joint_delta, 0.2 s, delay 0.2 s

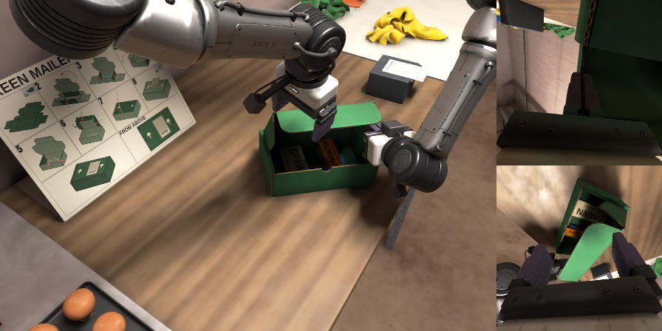R joints 60 20 -119 113 57 -61 -8, 235 -33 1038, -21 9 -97, -91 -38 16, 86. L joints 42 12 -118 51 115 -95 -150, 213 161 927, -94 18 -28, -18 -98 -1, 2. Torso joints 676. Base. Camera 757 -327 1476, -68 25 -69, 36 93 -1

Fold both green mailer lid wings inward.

R325387491525121173943496 L500501500502501499499498 T499 B500500500
